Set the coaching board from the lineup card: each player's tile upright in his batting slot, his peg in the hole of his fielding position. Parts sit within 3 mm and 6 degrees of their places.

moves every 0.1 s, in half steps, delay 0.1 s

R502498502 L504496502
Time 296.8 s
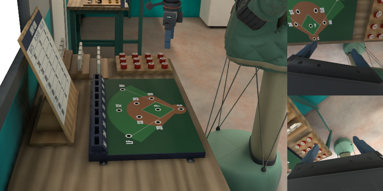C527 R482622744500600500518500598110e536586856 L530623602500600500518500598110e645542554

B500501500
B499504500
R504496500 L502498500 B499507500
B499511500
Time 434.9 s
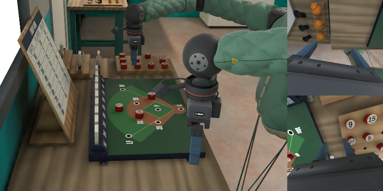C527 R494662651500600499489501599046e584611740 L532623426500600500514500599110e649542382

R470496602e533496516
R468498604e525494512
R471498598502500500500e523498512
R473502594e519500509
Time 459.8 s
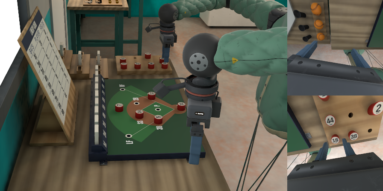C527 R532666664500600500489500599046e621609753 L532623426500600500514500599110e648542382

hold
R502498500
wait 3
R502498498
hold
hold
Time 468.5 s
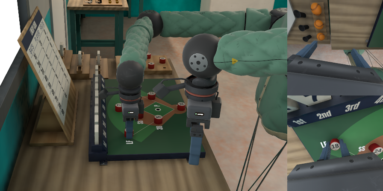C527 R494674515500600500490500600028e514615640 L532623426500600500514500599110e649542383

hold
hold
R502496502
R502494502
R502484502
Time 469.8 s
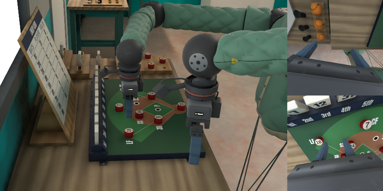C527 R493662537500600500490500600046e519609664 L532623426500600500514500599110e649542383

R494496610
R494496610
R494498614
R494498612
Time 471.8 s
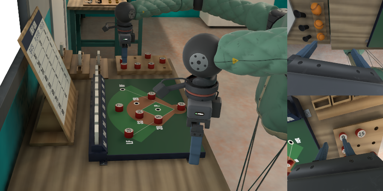C527 R485663655500600500489500599046e581609738 L532623426500600500514500599110e649543383

R500512522
R501510508
R502502502
hold
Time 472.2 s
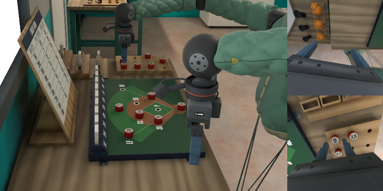C527 R485666659500600500489500599046e583609739 L532623426500600500514500599110e649542383

hold
hold
hold
R502498500
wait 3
R502514502
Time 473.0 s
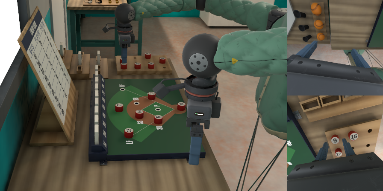C527 R485666659500600500489500599046e582609739 L532623426500600500514500599110e649542383

R502528502
R502532500
R502528500
R502522502
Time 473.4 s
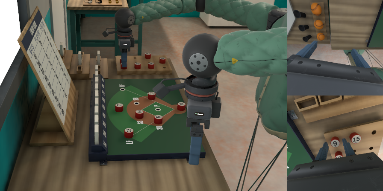C527 R485672659500600500489500599046e582612739 L532623426500600500514500599110e649542383

R502512502
R502504502
hold
R502498500500500500460
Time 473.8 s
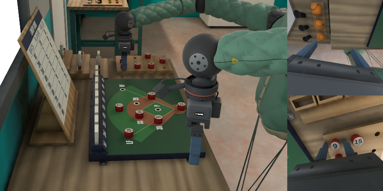C527 R485675659500600500489500599046e582613739 L532623426500600500514500599110e649542383

R502498500500500500460
R502498502500500500460
R502498502500500500465
hold
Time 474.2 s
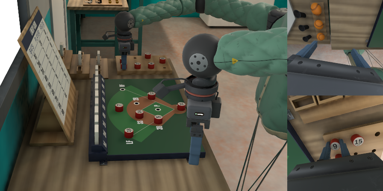C527 R485675659500600500489500599028e582613739 L532623426500600500514500599110e649542383

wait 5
R502478502
R502460498
R503452486
R502454466
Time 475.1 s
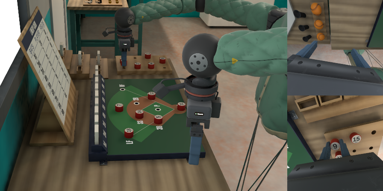C527 R485668657500600500489500599028e581611739 L532623426500600500514500599110e649542383

R503458434e454484473
R505468408e441484464
R504478392
R504484390
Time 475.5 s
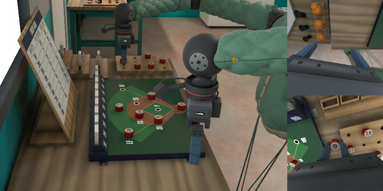C527 R485661639500600500489500599028e570608732 L532624426500600500514500599110e649542382

R506484390
R506486392
R505488400e432496441
R504492414e442496446
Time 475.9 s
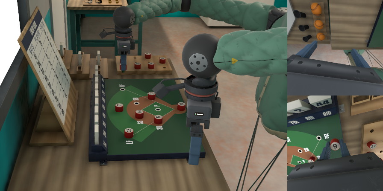C527 R485659615500600501489499599028e555607720 L532623426500600500514500599110e649542383

R503498430e453500454
R504504448498502500500
R504508470
R503512486
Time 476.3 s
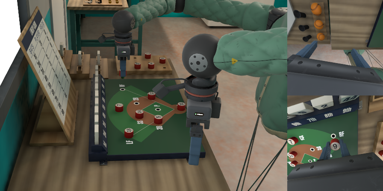C527 R486660603500600500490500600028e548607713 L532623426500600500514500599110e649542383

R502510498
R502508502
hold
hold
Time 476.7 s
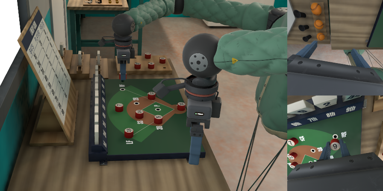C527 R486662602500600500490500600028e548608712 L532623426500600500514500599110e649542383

hold
R502510502
R504524502
R504534502
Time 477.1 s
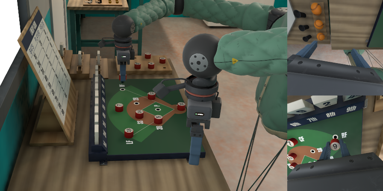C527 R486665602500600500490500600028e548610712 L532623426500600500514500599110e649542383

R502534502
R502532502
R502526502
R502520502
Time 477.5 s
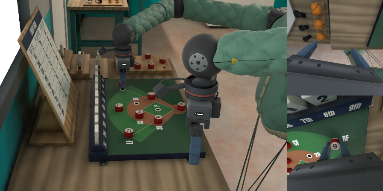C527 R486672602500600500490500600028e548613712 L532623426500600500514500599110e649542383

R502514500
hold
hold
R502498502500500500518
hold
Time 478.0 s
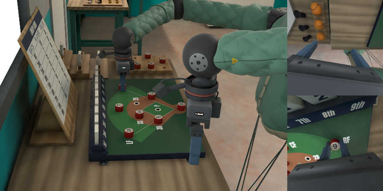C527 R486675602500600500490500600028e548615712 L532623426500600500514500599110e649542383

hold
hold
hold
R502496502
R504492500
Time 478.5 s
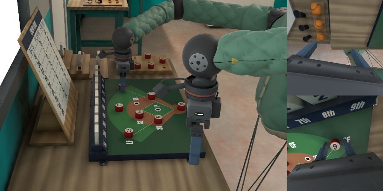C527 R486675602500600500490500600046e548615712 L532623426500600500514500599110e649542383

R504478500
R502464504
R507458517
R511456535
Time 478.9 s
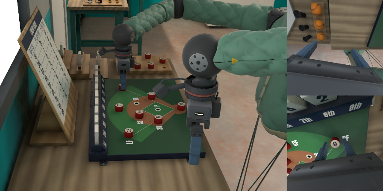C527 R486669603500600500490500600046e549612713 L532623426500600500514500599110e649542383

R520462562
R526474584e554486552
R531486599e570490563
R531494597e568498555
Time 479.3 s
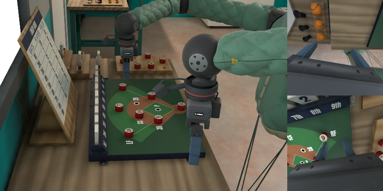C527 R490663618500600500490500600046e562608725 L532623426500600500514500599110e649542383

R531498599e574502556 Le484506495
R529496596
R531498599
R531494603
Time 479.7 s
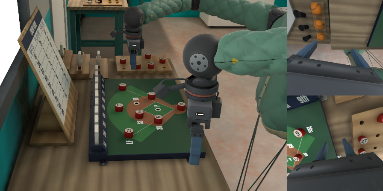C527 R497663639500600500490500599046e580608738 L532623426500600500514500599110e649542382

R531498599
R531498601e581494540
R531496599
R531496601
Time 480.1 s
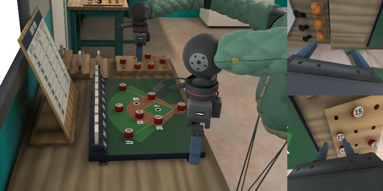C527 R503662661500600500490500600046e599608747 L532623426500600500514500599110e649542382

R531498599500498500500
R529500596
R526502584
R523504574
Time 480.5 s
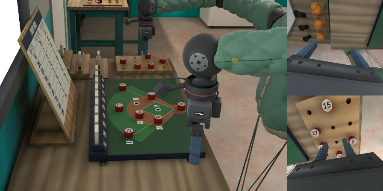C527 R510662682500600499489501599046e617608752 L533623426500600500514500599110e649542382

R518506557
R513508541
R508510523
R505510508
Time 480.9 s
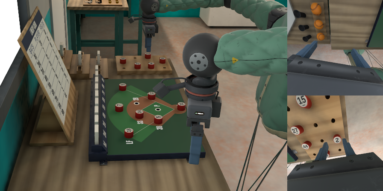C527 R513664694500600499489501599046e624609754 L532623426500600500514500599110e648542382

R502506502
hold
hold
hold
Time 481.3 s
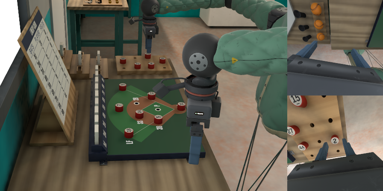C527 R513666694500600500489500599046e624609754 L532623426500600500514500599110e648542382

hold
R502512500e494498500
R502526500e494498500
R502530500
R502528500
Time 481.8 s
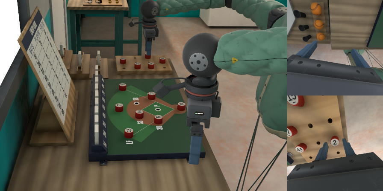C527 R513671694500600500489500599046e624609754 L532623426500600500514500599110e648542382

R502520500
R502512500
hold
hold
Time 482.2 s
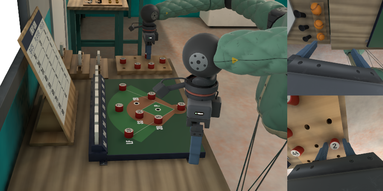C527 R513674694500600500489500599046e624610754 L532623426500600500514500599110e648542382

R502496498502500502460
R502498498500500502460
R502498500500500500460
R502498500500500500463
